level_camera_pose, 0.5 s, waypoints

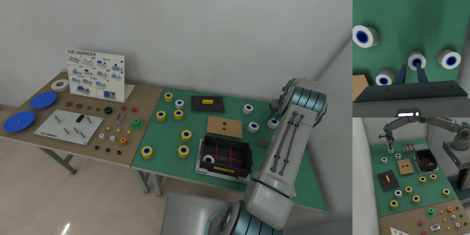R 562 702 595, 0 100 0, 97 0 -23, 27. Base. Camera 1571, 0 76 65, 100 0 0
R641676399500600500597500477027 B500500500

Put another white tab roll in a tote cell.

R641682399500600501597500477027
